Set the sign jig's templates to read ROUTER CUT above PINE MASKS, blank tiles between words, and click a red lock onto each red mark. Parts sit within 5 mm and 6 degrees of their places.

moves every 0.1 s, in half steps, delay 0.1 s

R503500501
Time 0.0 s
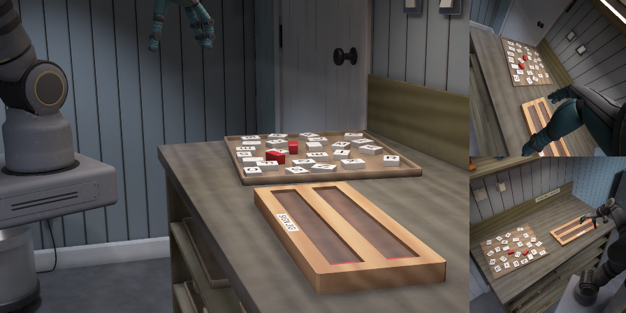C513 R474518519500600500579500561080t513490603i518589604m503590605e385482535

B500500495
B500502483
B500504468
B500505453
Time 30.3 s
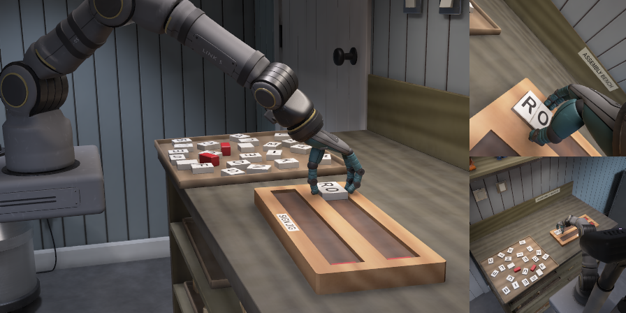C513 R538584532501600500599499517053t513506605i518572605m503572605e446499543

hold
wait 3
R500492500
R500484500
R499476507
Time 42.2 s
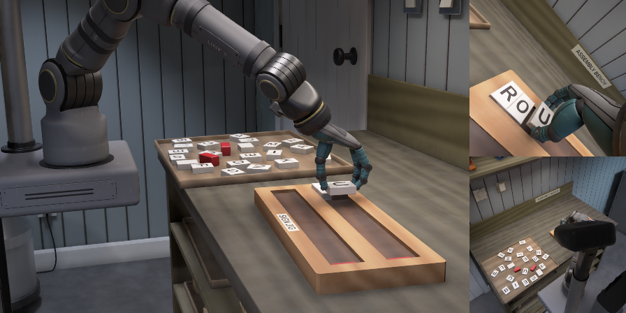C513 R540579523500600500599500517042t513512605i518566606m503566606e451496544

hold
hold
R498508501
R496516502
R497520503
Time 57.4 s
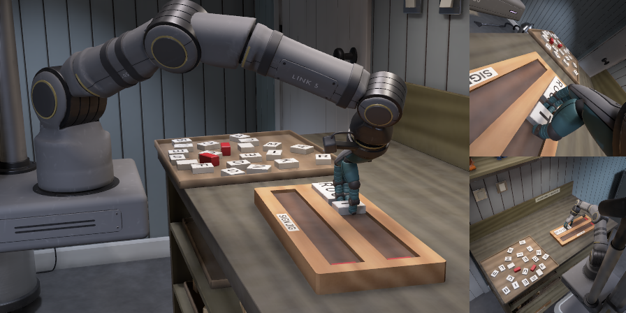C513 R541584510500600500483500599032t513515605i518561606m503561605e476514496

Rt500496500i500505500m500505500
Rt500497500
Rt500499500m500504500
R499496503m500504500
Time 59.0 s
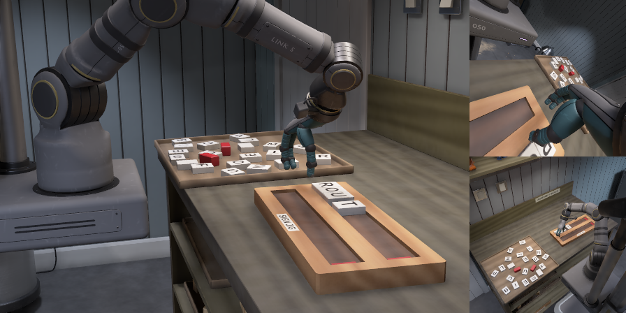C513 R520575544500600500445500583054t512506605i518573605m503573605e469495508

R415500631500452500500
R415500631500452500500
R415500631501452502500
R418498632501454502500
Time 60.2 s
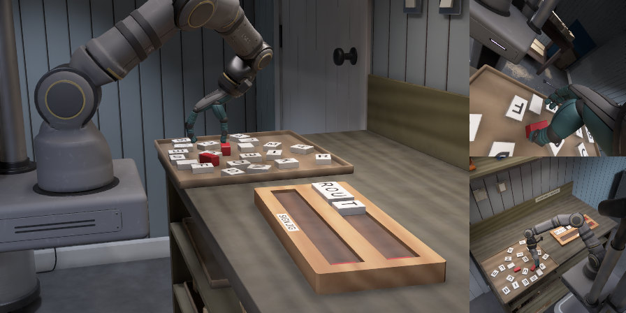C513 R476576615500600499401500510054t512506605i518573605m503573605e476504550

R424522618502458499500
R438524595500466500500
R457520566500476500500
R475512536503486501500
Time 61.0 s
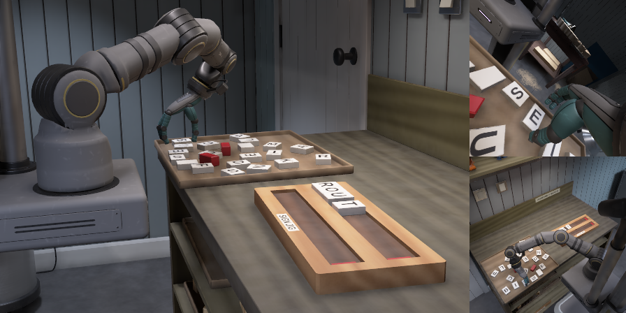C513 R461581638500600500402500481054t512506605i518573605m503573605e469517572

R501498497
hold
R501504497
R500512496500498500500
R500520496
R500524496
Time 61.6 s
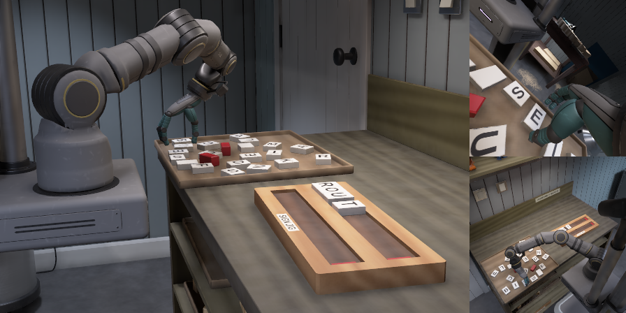C513 R461583638500600500402500481054t512506605i518573605m503573605e469518572

R501520497
R501516497
hold
R499506498
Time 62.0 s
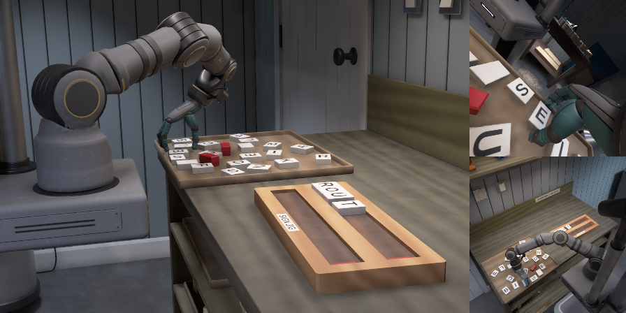C513 R461586638500600500402500481054t512506605i518573605m503573605e470519572

R504502498
R509500500
R513498500
R514498502
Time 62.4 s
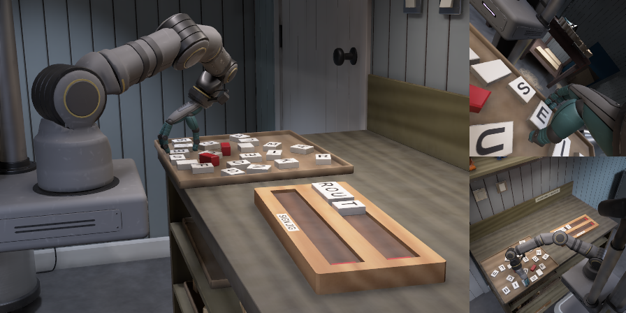C513 R462587638500600500402500481054t512506605i518573605m503573605e470520572

R512498501
hold
R501500497
R494500496
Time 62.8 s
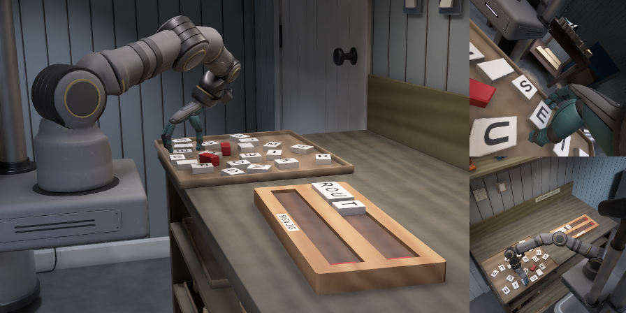C513 R463587638500600500402500480054t512506605i518573605m503573605e470521573

R492502497
R495506498
R499508498t500505500i500494500m500495500
R499508498
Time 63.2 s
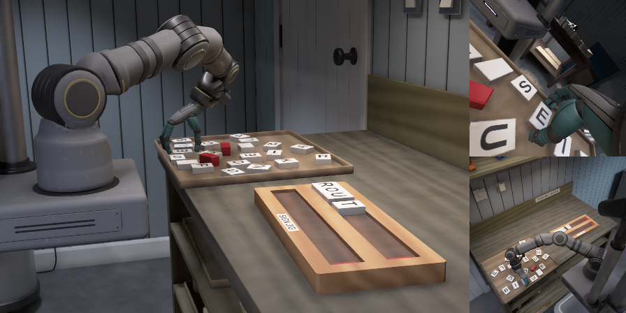C513 R462588638500600500402500481052t512507605i518571605m503572605e470521573

Ri500494500m500495500
Rt500504500i500495500m500495500
Rt500499500i500500501m500495500
Rm500499500
Rt501506500i500497500
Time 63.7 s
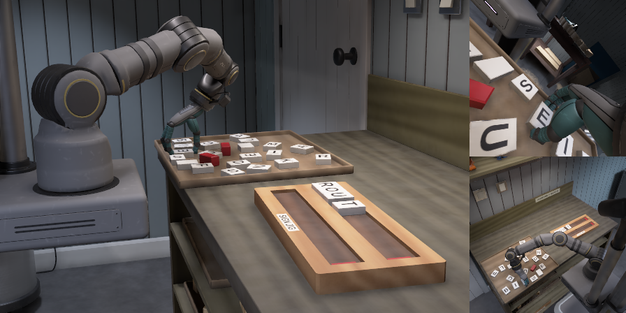C513 R462588638500600500402500481045t512509605i518567606m503566605e470521573

Rt501512499i500493499m500498499
Rt501515498i500491498m500496499
R501500497
R500500496t501515498i499490499m500494499
hold
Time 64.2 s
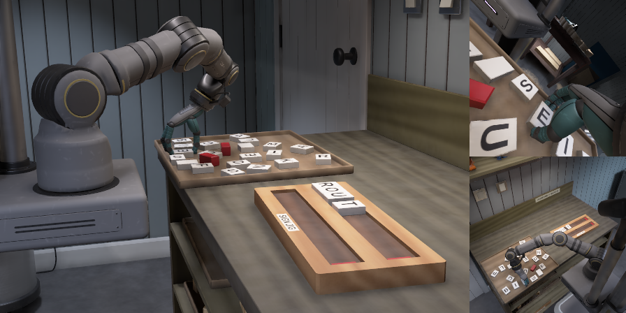C513 R462589638500600500402500481042t513511604i518566605m503566605e470521573

hold
R501498497
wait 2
R501488497
R499476498
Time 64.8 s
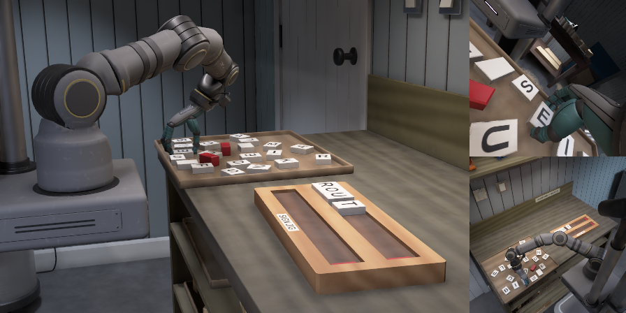C513 R462588638500600500402500481042t513511605i517566606m503566605e470521572

R501460497
R504450494500504500500
R515448480500512500500
R527452463500524500500
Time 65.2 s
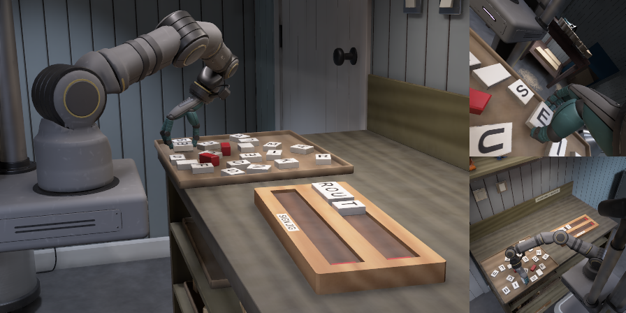C513 R462582637500600500402500482042t513511605i517566606m503566605e470516570

R549464440500542500500t500514498
R566476419500558500500
R577488403500570500500
R581494395500574500500
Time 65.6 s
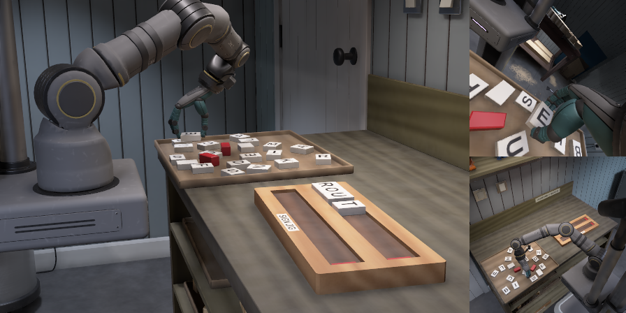C513 R471576626500600500400500509042t512511604i517566606m503566605e475505553

R582498392500576500500
R582498392500576500500
R582500392498576501500
R580500391498576501500
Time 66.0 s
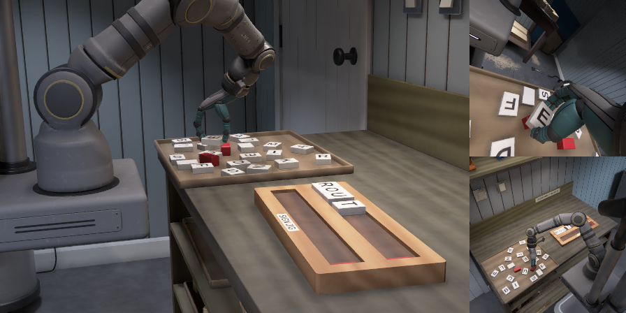C513 R486575608501600500415500553042t512511604i517565606m503566605e473495533

R579500389498576501500
R576498388500576500500
R575498389500576500500
R572498388500576500500
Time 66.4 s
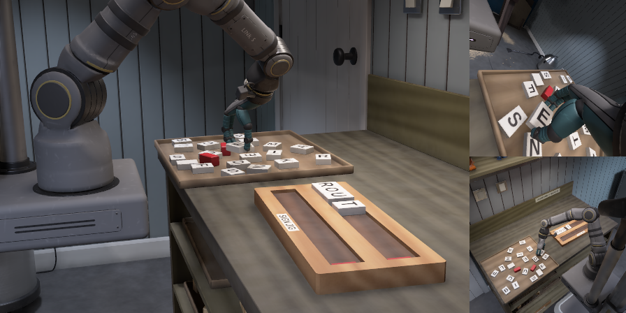C513 R500575588500600500448500586042t512511604i517565606m503566605e466489520

R571500386500576500500
R570500384500576500500
R568500383500576500500
R566500384500576500500
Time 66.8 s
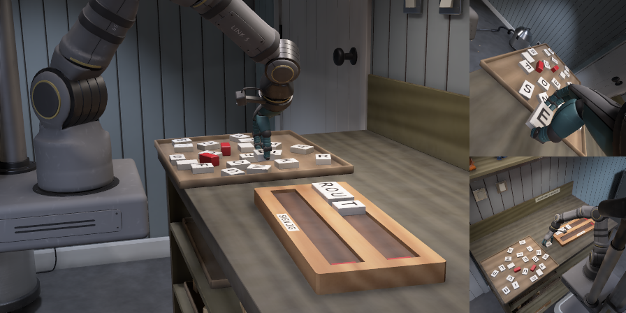C513 R512575568500600500493500600042t512511604i517565606m503566605e458485512

R563500383500576500500
R562500381497576499500
R559500379497576499500
R559498379499576498500
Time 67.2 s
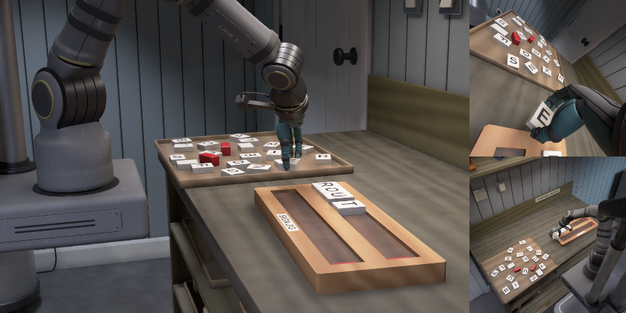C513 R523576547500600500539500592042t512511604i517565606m503566605e453483509

R556500378500576500500
R556500378500576500500
R553506377500576500500
R552510379499576498500
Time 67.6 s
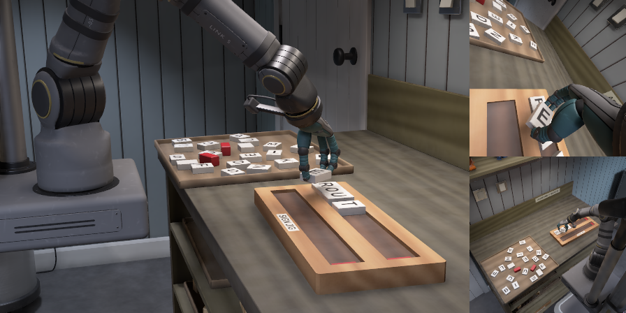C513 R533576525500600500576500564042t512511604i517565606m503566605e452483507

R549514385497572499500
R544516399497562499500
R534514425498546501500
R521512451500530500500
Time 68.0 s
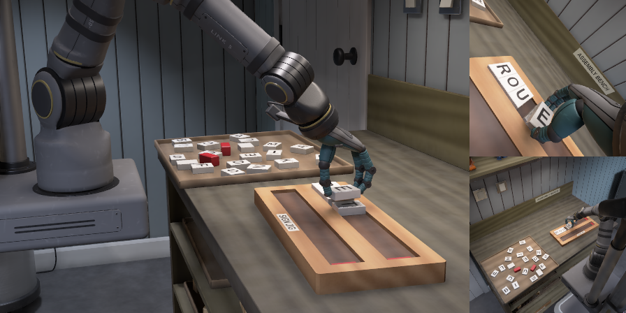C513 R541578506500600500596500527042t512511604i517565606m503566605e455485507

R512506477499516498500
R505502491
Rt499514498i500491498
hold
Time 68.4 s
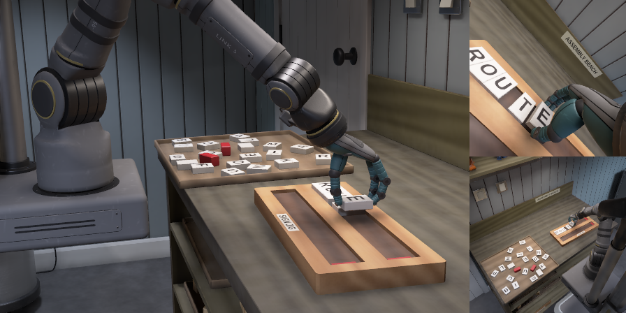C513 R543579501501600500598500518042t512511604i517565606m503566605e456486507

hold
hold
hold
R501500502
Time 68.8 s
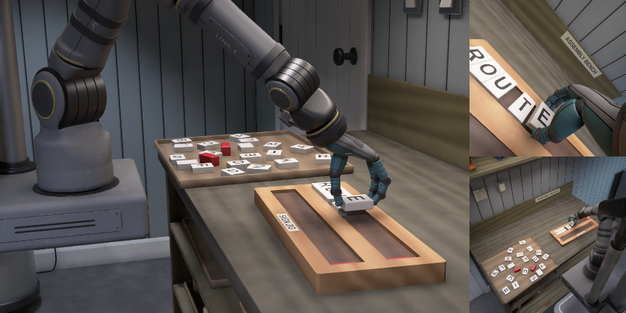C513 R543579501501600500598499518042t511511604i518565605m503566605e456486507

R501500502501500502500t502515498i500491499
hold
hold
R500500500
hold
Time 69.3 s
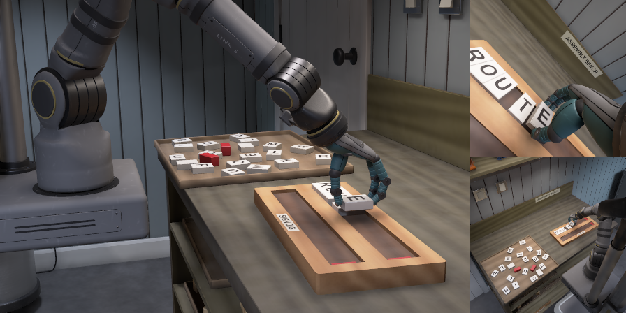C513 R543579501500600500598500518042t511511604i518565605m503566605e457486507

R500502500
R502508499500502500500
R502514499500504500500
R503514501
R502512504
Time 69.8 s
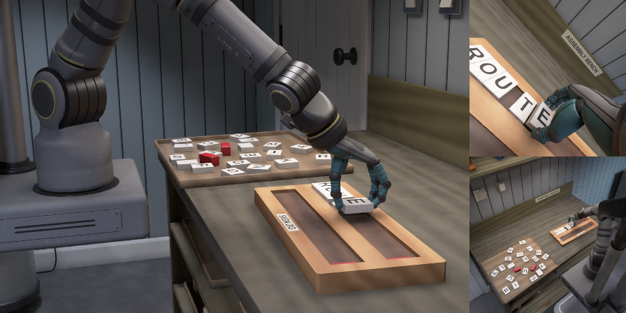C513 R544581501500600500599500516042t511511604i518565605m503566605e457487507

R499508512
R496504520
R495500527
R495500528
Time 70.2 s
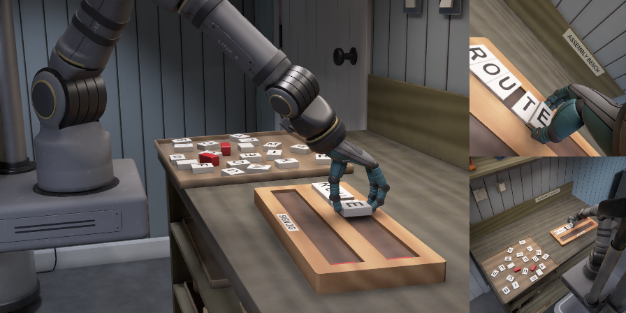C513 R543582504500600500599500516042t511511604i518565605m503566605e457486507

hold
R500502509t503515498
R501504502
R501506502t502511499i500493499m500496499
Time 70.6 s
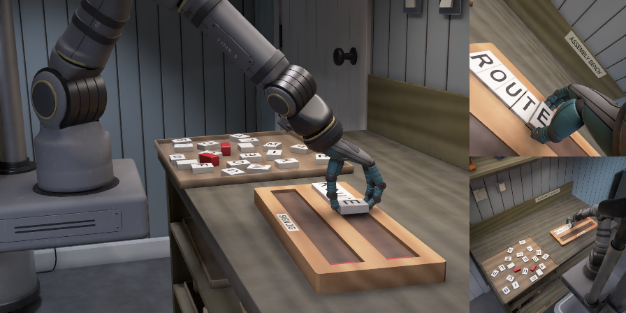C513 R543583507500600500599500516042t513511604i518565605m503566605e458486508

R500506500t499504500i500498500m500499500
R500504500t499500500i500501500m500501500
Rt499499500i500501500m500502500
Rt499498500i500502500m500502500
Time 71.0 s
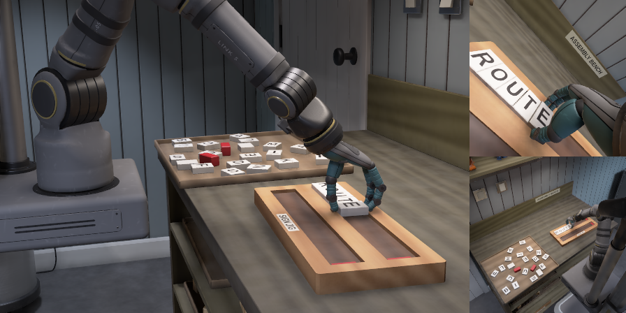C513 R543584507500600500599500516045t512509605i518567605m503567605e458486508

Rt499498500i500502500m500502500
Rt500495500i500506500m500505500
Rt501497500i500505500
hold
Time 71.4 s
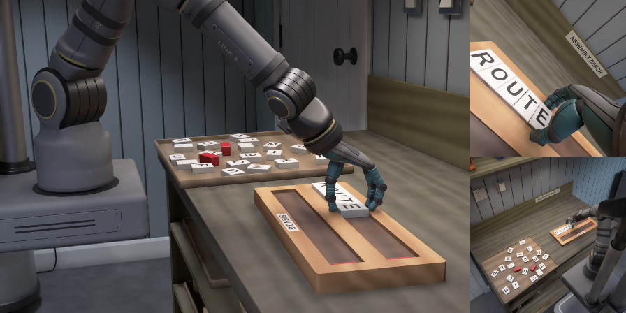C513 R543584507500600500599500516053t512506605i518572605m503572605e458486508

R500498500
R500492500
R500484504
R501474511500498500500
R501470526500492500500
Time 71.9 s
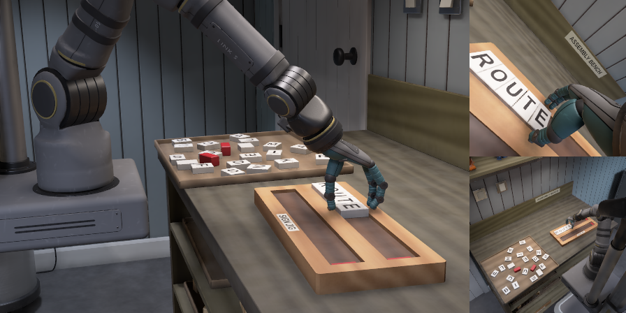C513 R543582507500600500599500516055t512505605i518573605m503573605e457485509

R501468555500480500500
R501472588500468500500
R502480620500458500500
R501488642500450500500
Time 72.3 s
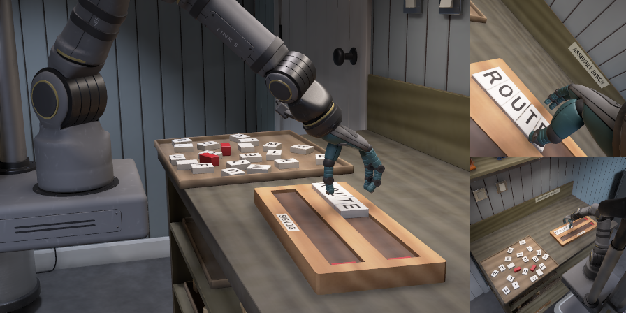C513 R543577518500600500596500529055t512505605i518573605m503573605e456483513

R504494652500446500500
R503498655500444500500
R503500655500444500500
R501498656502446499500
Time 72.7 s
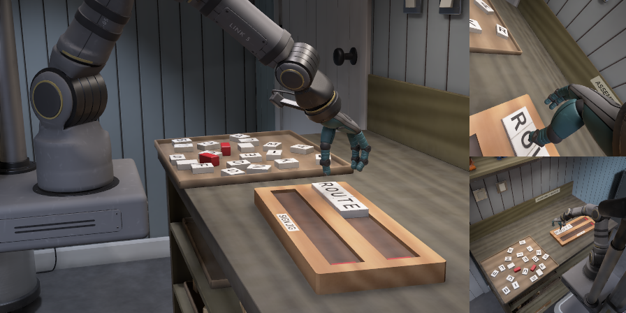C513 R543576545500600499581500558055t512505605i518573605m503573605e461485517

R500500654502446499500
R501500656502446499500
R503502655500444500500
R503504655500444500500
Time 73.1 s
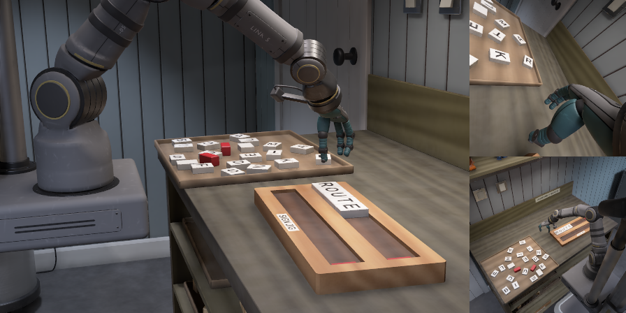C513 R543576572500600500558500582055t512505605i518573605m503573605e469491524

R502510653500446500500
R502518649502448499500
R501524641502452499500
R501524618502458499500
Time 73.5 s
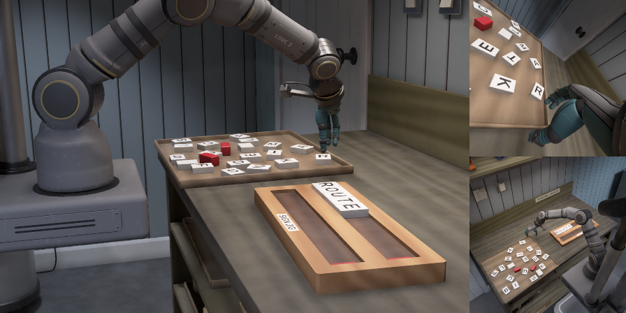C513 R544578599500600500527500596055t512505605i518573605m503573605e479504536

R502518585500470500500
R501512550500482500500
R499506522
R501502506502496499500
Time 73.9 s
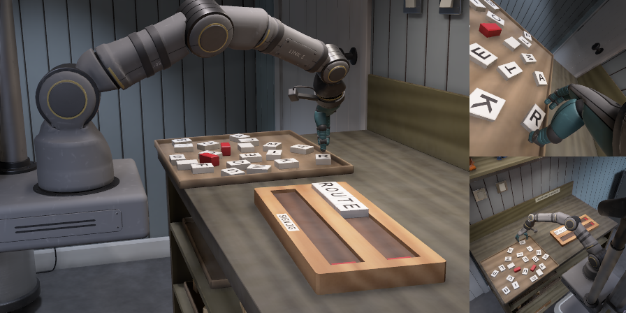C513 R544581614500600499510501599055t512505605i518573605m503573605e483513545

hold
hold
hold
hold
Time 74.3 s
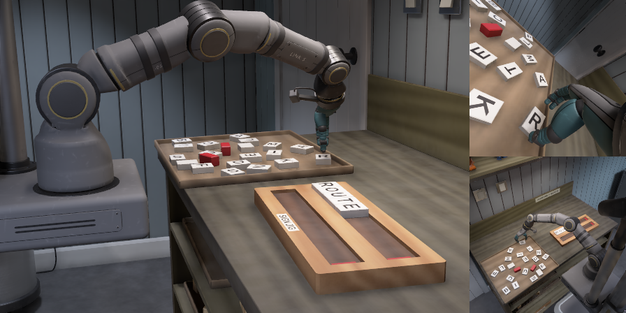C513 R544582614500600500509500600055t512505605i518573605m503573605e483514545

hold
R499496498
hold
hold
R501498497
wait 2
R499510498
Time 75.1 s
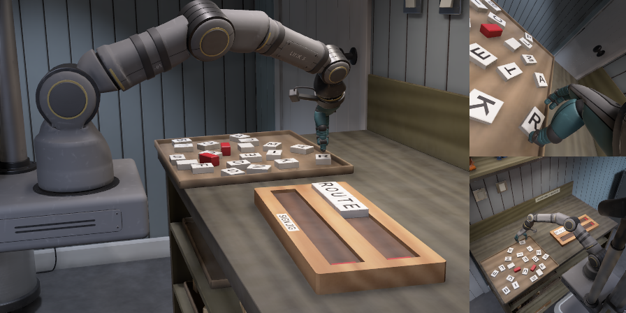C513 R544581614500600500509500600055t512505605i518573605m503573605e483514544

R499522498
R502532499
R502532499
R502526499
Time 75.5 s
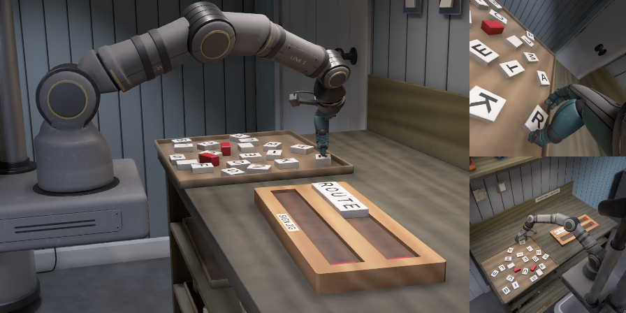C513 R544585614500600500509500600055t512505605i518573605m503573605e484516545

R499516498t500503500i500497500m500497500
R499508498t500505500i500495500m500495500
R499504498
Rt500504500i500495500m500495500
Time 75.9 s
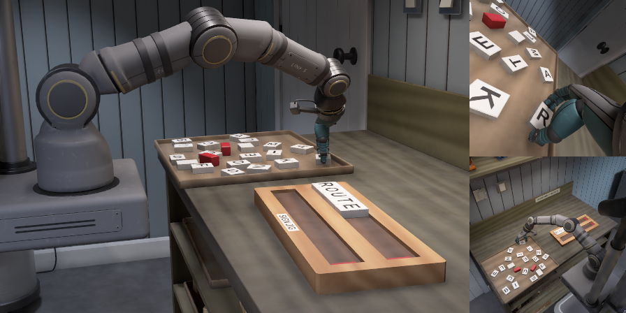C513 R544588614500600500509500600048t513508605i518569605m503569605e484517545

Rt500504500i500495500m500495500
Rt500499500i500495500m500495500
Rt500503500i500498500m500499500
Rt501510499i499496499m500499499
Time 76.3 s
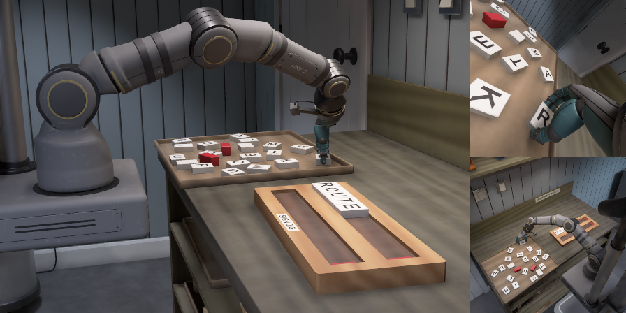C513 R544588614500600500509500600044t512508605i518565606m503565606e484517545

Rt501516498i499494499m500498499
R499488498
R499476498t501515498i500490499m501494499
R500460496
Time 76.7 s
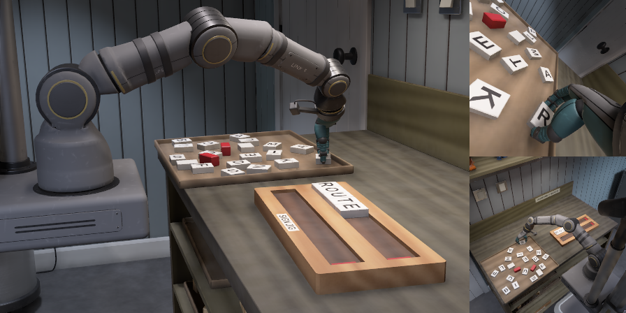C513 R544587614500600500509500600042t513511604i517566605m503566605e484516545

R500452491500502500500
R501448473500510500500m500494499
R501452449500518500500
R501462411500528500500
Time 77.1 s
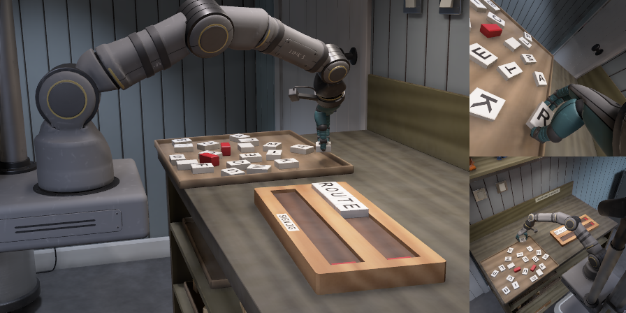C513 R544579610500600500514500599042t513511604i518566605m504566605e482509541

R501476381500538500500
R500488357500544500500
R500494346501548502500
R498498342501550502500
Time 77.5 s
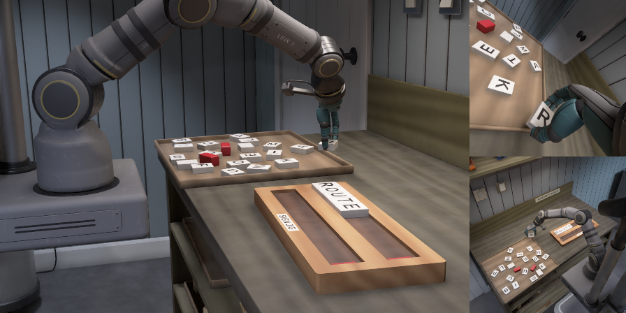C513 R544575587501600500538499592042t513511604i518566605m504566605e474496528

R498500342498550501500
R499500344498550501500
R501500343498550501500
R501500343500550500500
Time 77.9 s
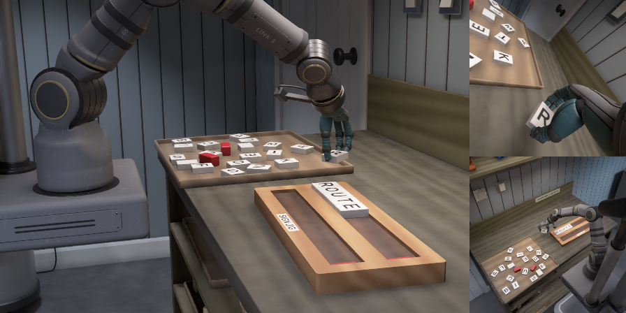C513 R544575560500600500565500576042t513511604i518566605m504566605e465489518

R501500343500550500500
R501500343498550501500
R501502343498550501500
R499506344501550502500
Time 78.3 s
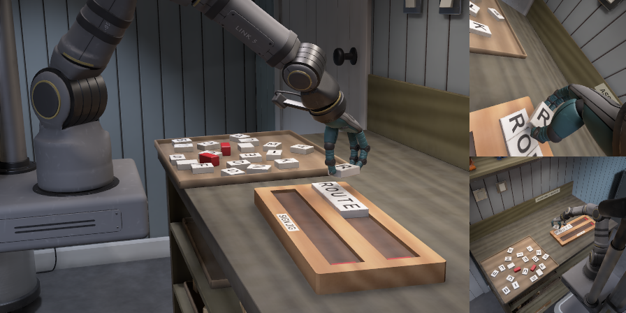C513 R544576532500600500585500553042t513511604i518566605m504566605e459486512

R500510346500550500500
R500514355500548500500
R500516370498542501500
R500514403498532501500
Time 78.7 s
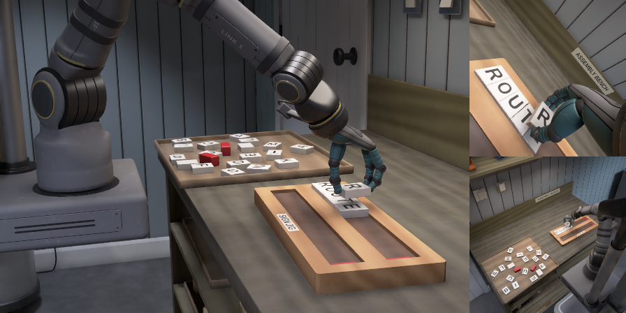C513 R544578506500600500596500526042t513511604i518566605m504566605e456486506

R500510438498520501500
R501506469500510500500
hold
hold
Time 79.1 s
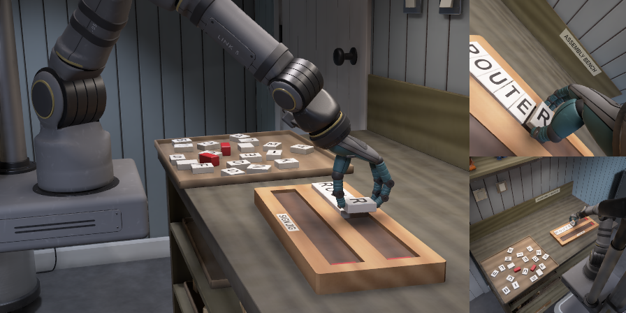C513 R544579497500600500598500517042t513511604i518566605m504566605e457487505

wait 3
R501500502
hold
R501500502t500514498
R501500502
hold
hold
R500506500
